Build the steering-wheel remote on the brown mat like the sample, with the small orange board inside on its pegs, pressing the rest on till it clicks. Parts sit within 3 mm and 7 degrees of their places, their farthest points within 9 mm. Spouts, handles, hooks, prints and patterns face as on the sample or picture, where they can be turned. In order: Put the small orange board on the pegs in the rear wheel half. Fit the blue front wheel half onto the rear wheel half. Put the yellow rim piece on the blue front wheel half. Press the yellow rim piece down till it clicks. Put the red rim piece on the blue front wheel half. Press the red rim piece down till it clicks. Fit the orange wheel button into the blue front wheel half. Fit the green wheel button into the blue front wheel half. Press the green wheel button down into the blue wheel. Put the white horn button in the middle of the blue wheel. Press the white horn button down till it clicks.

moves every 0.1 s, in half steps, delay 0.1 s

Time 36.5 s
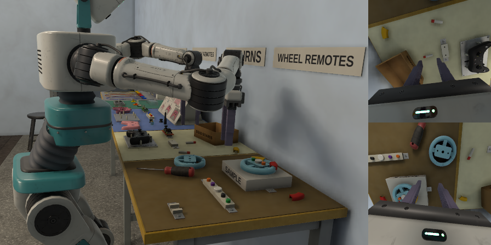C512 R539572507500600499494501600057e515521438 L508573575500600500402500480048e446497616

R537504591501510499500 L500500500
R538504593501508499500
R538504593501508499500
R538508590501508499500
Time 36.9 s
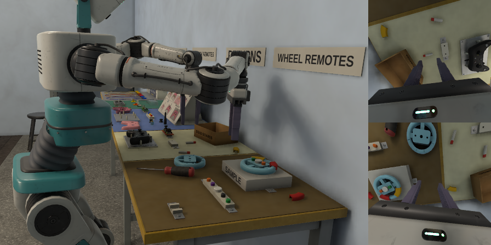C512 R547572526499600499501501600057e519520459 L508573575500600500402500480048e446497617

R537516588503508497500
R535528584503510497500
R528548568501510499500
R522560551501508499500
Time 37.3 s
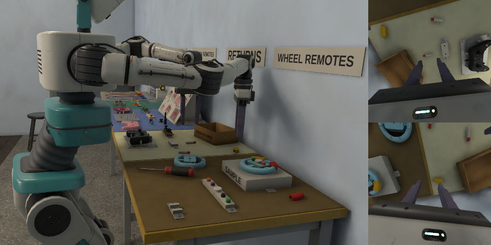C512 R555576545500600499508501600057e516517483 L508573575500600500402500480048e446497616

R513554528501506499500
R505538510
R501520501
hold
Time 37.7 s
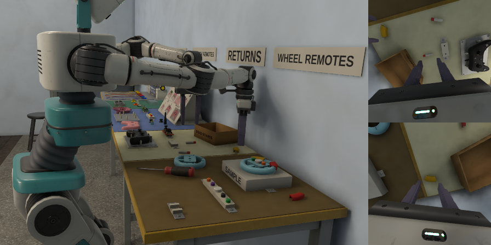C512 R559586552500600499512501599057e512519494 L508573575500600500402500480048e446497616

hold
hold
R499514499501502501500
R499528499
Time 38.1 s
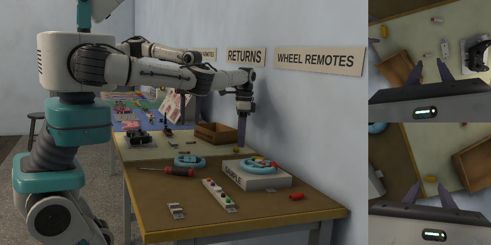C512 R559587552500600500512500599057e512520494 L508573575500600500402500480048e446497616

R501530499
R500522500
R500510500
R500504500
